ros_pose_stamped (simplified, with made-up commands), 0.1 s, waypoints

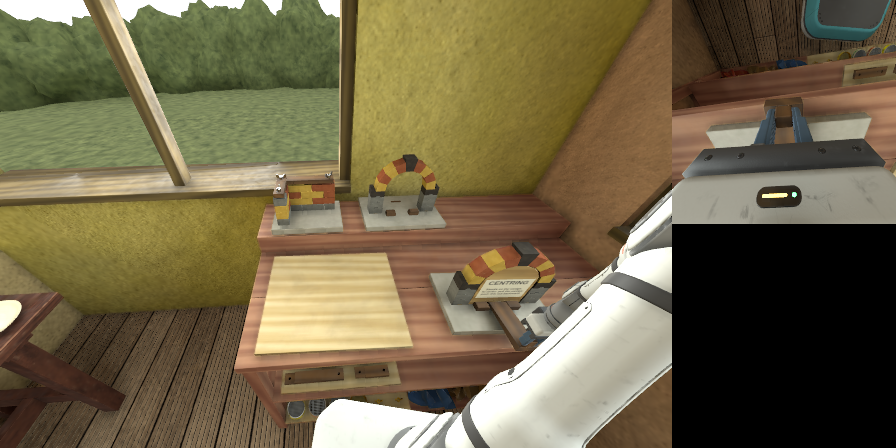R 383 -338 80, 8 2 -100, -15 99 0, 22. Base. Head 8 39. Camera 8 161 753, 77 10 -63, 13 -99 0
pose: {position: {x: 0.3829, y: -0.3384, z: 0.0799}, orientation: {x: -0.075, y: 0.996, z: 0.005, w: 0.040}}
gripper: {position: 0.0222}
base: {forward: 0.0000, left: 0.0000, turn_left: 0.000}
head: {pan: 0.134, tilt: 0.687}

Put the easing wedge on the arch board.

pose: {position: {x: 0.3942, y: -0.3353, z: 0.0815}, orientation: {x: -0.083, y: 0.995, z: 0.003, w: 0.046}}
gripper: {position: 0.0000}
base: {forward: 0.0002, left: 0.0000, turn_left: 0.000}
head: {pan: 0.142, tilt: 0.687}
